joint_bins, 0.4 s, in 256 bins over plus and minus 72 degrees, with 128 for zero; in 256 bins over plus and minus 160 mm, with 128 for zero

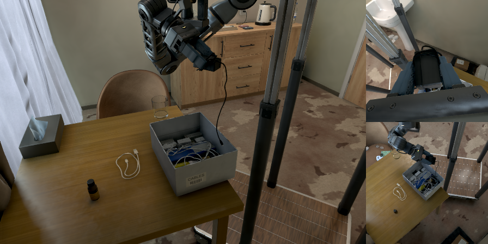R joints -28 47 -57 126 101 -93 148, 248 407 397, -82 3 -57, 3 100 1, 47. Torso joints 411. Camera -67 1030 621, 46 -72 -53, -85 -53 -3

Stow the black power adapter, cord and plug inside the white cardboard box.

128 128 128 128 128 128 128 103 128
